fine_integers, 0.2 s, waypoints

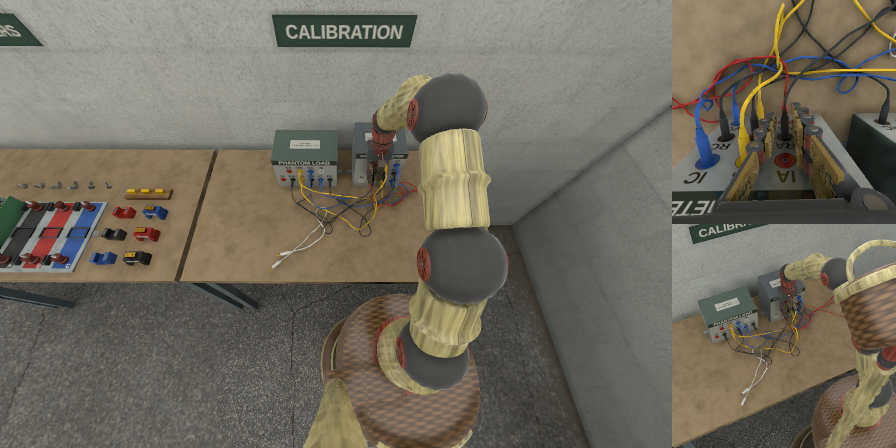R 671 -31 109, 0 0 -100, 7 100 0, 21. Base. Camera 44 185 925, 46 -5 -88, -10 -100 0
67105,-3141,10908,1164,31388,40,2143,0,0,0

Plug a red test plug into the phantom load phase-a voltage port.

66942,-3150,13016,1168,31402,36,2145,14,2,-2
